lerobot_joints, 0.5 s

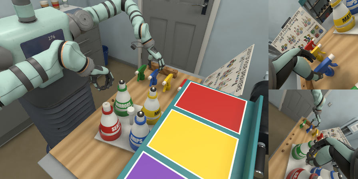R joints 91 50 -65 118 103 -69 39, 414 13 209, 0 0 -100, 34 94 0, 19, tips 13 24 105, 20 55 106, 5 55 105. L joints 40 99 -42 125 75 -58 72, 454 359 121, 0 0 -100, -100 0 0, 45, tips 12 -11 105, 20 -68 106, 6 -68 105. Torso joints 232. Base. Camera 792 -306 607, -44 61 -66, 82 57 -2
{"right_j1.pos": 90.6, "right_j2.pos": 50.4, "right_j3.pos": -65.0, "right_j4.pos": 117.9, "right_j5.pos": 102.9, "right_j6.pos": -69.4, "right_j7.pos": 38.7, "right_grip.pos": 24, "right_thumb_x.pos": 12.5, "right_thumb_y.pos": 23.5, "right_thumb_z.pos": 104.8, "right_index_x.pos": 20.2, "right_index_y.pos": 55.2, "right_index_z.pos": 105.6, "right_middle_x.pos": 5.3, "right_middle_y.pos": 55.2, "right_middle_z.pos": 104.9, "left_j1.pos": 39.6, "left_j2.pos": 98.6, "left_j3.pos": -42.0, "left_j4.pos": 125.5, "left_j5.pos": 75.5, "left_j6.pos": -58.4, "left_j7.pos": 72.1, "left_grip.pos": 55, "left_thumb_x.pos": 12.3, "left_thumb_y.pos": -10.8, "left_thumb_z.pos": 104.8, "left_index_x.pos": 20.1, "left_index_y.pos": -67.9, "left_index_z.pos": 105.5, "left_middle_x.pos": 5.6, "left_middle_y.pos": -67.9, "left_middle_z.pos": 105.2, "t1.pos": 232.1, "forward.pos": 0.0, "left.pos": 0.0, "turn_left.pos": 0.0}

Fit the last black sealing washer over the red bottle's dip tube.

{"right_j1.pos": 89.9, "right_j2.pos": 55.9, "right_j3.pos": -60.7, "right_j4.pos": 107.5, "right_j5.pos": 116.5, "right_j6.pos": -72.9, "right_j7.pos": 22.0, "right_grip.pos": 6, "right_thumb_x.pos": 13.5, "right_thumb_y.pos": 28.4, "right_thumb_z.pos": 103.2, "right_index_x.pos": 19.6, "right_index_y.pos": 52.1, "right_index_z.pos": 104.8, "right_middle_x.pos": 5.3, "right_middle_y.pos": 54.5, "right_middle_z.pos": 105.2, "left_j1.pos": 39.6, "left_j2.pos": 98.8, "left_j3.pos": -41.9, "left_j4.pos": 125.5, "left_j5.pos": 75.6, "left_j6.pos": -58.3, "left_j7.pos": 72.1, "left_grip.pos": 55, "left_thumb_x.pos": 12.4, "left_thumb_y.pos": -11.4, "left_thumb_z.pos": 104.8, "left_index_x.pos": 20.1, "left_index_y.pos": -67.2, "left_index_z.pos": 105.5, "left_middle_x.pos": 5.6, "left_middle_y.pos": -68.0, "left_middle_z.pos": 105.2, "t1.pos": 231.6, "forward.pos": 0.0, "left.pos": 0.1, "turn_left.pos": 0.0}
